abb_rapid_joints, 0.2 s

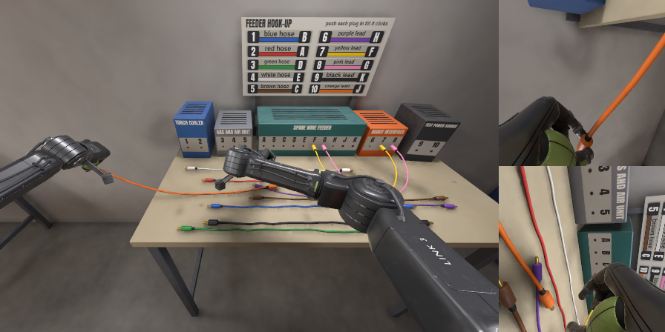R joints 79 5 -84 73 22 -100 37, 610 -71 84, 12 -70 -71, 99 16 1, 20, tips 15 23 124, 15 72 125, 7 43 74, -10 40 66, -21 39 59. L joints 76 66 -75 81 38 -55 1, 607 551 115, 15 69 -70, -98 21 0, 4, tips 14 -34 124, 15 -61 125, 7 -45 63, -10 -43 55, -22 -42 51. Torso joints 394. Base. Camera 110 4 515, 79 1 -62, 1 -100 0
T_ROB_R: MoveAbsJ [78.6,5.2,-84.1,73.3,21.9,-99.9,36.9], vmax, fine, tool0;
T_ROB_R: g_MoveTo 19.9;
T_ROB_R: Set_thumb [14.9,22.6,124.1];
T_ROB_R: Set_index [15.2,71.9,125.3];
T_ROB_R: Set_middle [6.5,43.0,73.6];
T_ROB_R: Set_ring [-9.7,40.5,66.0];
T_ROB_R: Set_little [-21.5,39.1,59.3];
T_ROB_L: MoveAbsJ [76.0,65.7,-75.1,81.1,37.8,-55.2,1.2], vmax, fine, tool0;
T_ROB_L: g_MoveTo 4.1;
T_ROB_L: Set_thumb [13.9,-33.9,123.8];
T_ROB_L: Set_index [15.4,-61.4,124.8];
T_ROB_L: Set_middle [6.6,-44.6,62.9];
T_ROB_L: Set_ring [-10.0,-43.1,55.5];
T_ROB_L: Set_little [-22.1,-41.6,50.6];
Set_torso [393.9];
Set_base [0.0,0.0,0.0];

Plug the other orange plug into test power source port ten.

T_ROB_R: g_MoveTo 19.8;
T_ROB_R: Set_thumb [14.7,22.5,124.4];
T_ROB_R: Set_index [15.0,72.3,125.3];
T_ROB_R: Set_middle [6.5,43.1,73.9];
T_ROB_R: Set_ring [-9.8,40.4,65.7];
T_ROB_R: Set_little [-21.3,39.3,58.8];
T_ROB_L: g_MoveTo 0.0;
T_ROB_L: Set_thumb [19.1,-63.2,111.5];
T_ROB_L: Set_index [21.7,-31.8,110.1];
T_ROB_L: Set_ring [-10.2,-43.3,55.1];
T_ROB_L: Set_little [-21.8,-41.6,50.6];
Set_base [0.0,-0.2,0.0];
